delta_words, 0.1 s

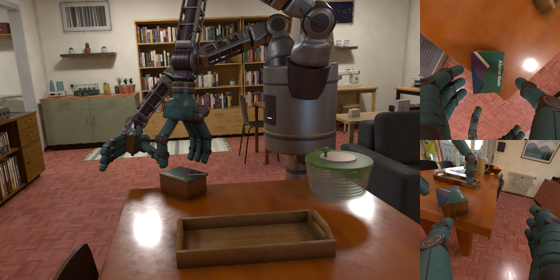R -329 373 1252, 19 26 -95, -95 -18 -24, 202, tips 0 -119 232, 37 117 234, 0 117 235, -37 117 234. L -118 332 1130, -8 99 -9, -66 -13 -74, 139, tips 0 85 232, 37 -82 235, 0 -82 235, -37 -82 235. Camera 466, -1 23 97, 100 4 0

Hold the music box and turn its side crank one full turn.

R left 11 down 13 near 17 cw 2 tipleft 1t500500500i500500500m500500500r500500500 L right 1 down 3 tipaway 0 open 1t500501500i500499500m500499500r500499500
